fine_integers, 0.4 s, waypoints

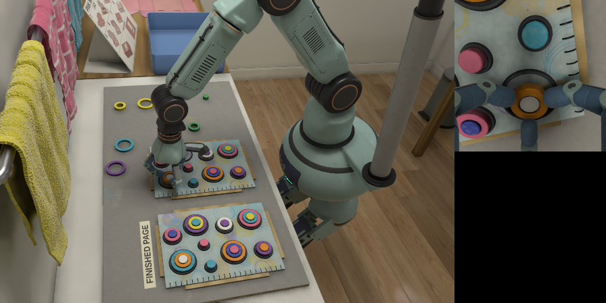R 433 39 32, 1 0 -100, 78 63 1, 31, tips 0 -24 132, 20 11 132, -21 11 132. Base. Camera 571 775 839, -28 -68 -68, -95 30 9
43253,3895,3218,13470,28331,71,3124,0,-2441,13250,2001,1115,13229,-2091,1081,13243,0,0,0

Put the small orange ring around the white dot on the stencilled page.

43273,3900,2711,13463,28322,80,1657,0,-2249,13092,1807,956,13080,-1836,879,13079,-11,11,0
